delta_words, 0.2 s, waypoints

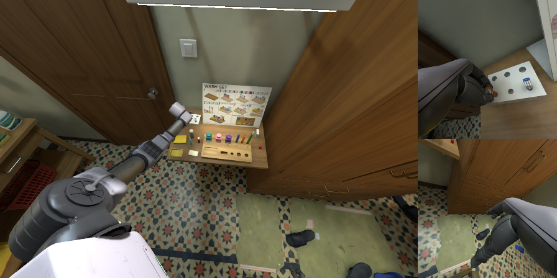R 310 772 -224, 0 100 0, 71 0 70, 96, tips 15 -12 123, 26 105 124, 5 106 125, -16 106 122, -40 102 103. L -181 796 643, 0 100 0, 15 0 -99, 4, tips 14 -37 124, 22 -61 126, 5 -53 124, -11 -40 65, -27 -38 59. Base. Head 45 60. Camera 856, 0 87 50, 100 0 0

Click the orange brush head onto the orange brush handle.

R right 0t500500500i500500500r500500500 L right 1 up 19 near 1 close 4t502486495i499511496m500504498r500500497l500500498 B500500500
